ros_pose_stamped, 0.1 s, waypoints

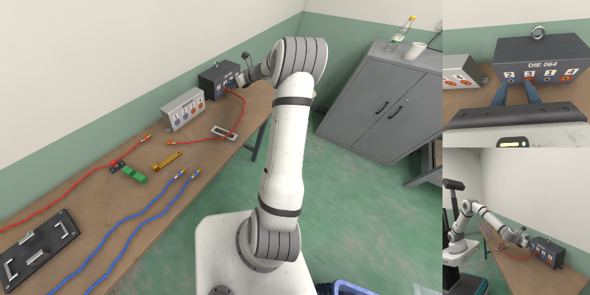R 774 -5 112, 57 60 -56, 72 -69 1, 37. Base. Camera -2 140 561, 61 -8 -79, -13 -99 0
pose: {position: {x: 0.7744, y: -0.0052, z: 0.1118}, orientation: {x: -0.811, y: -0.349, z: -0.432, w: 0.183}}
gripper: {position: 0.0367}
base: {forward: 0.0000, left: 0.0000, turn_left: 0.000}

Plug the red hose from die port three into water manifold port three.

pose: {position: {x: 0.7101, y: 0.0436, z: 0.1177}, orientation: {x: -0.807, y: -0.368, z: -0.421, w: 0.189}}
base: {forward: -0.0002, left: 0.0000, turn_left: 0.001}
